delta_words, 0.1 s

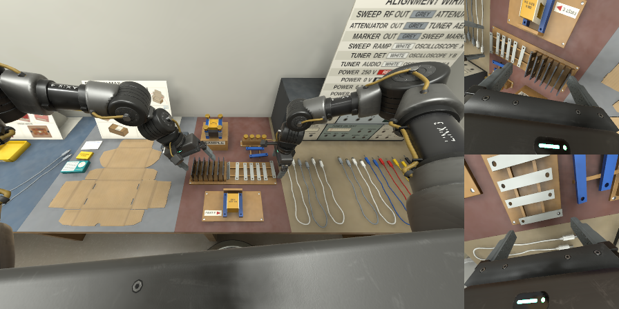R 209 609 383, 0 100 0, -2 0 100, 110. L -126 491 320, 40 91 0, -91 40 -12, 110. Base. Head -4 54. Camera 670, 0 81 59, 100 0 0

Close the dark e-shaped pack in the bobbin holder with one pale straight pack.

R right 0 L left 18 down 22 away 17 tipnear 11 ccw 23 tipright 4 B500500500
